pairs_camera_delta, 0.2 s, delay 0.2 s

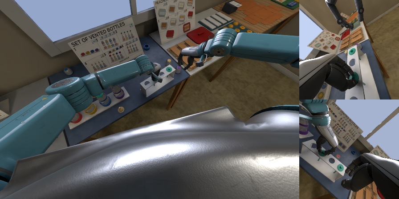R 189 -190 573, 0 42 91, -56 -75 35, 22, tips 15 29 124, 21 65 126, 4 66 125. L 35 -141 651, 0 42 91, -44 81 -38, 12, tips 15 -31 124, 21 -60 125, 4 -58 125. Base. Camera 644, 0 -42 -91

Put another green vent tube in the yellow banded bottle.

R: position x=+0 y=+0 z=+0 grip=+1 thumb thumb_x=+0 thumb_y=+0 thumb_z=+0 index index_x=+0 index_y=+0 index_z=+0 middle middle_x=+0 middle_y=+0 middle_z=+0 | L: position x=+0 y=+1 z=+1 rotation rx=-0.1 ry=-0.1 rz=+0.0 grip=-12 thumb thumb_x=+1 thumb_y=-10 thumb_z=-3 index index_x=+0 index_y=+8 index_z=-2 middle middle_x=+0 middle_y=+5 middle_z=-2 | base forward=+0 left=+0 turn_left=+0.0
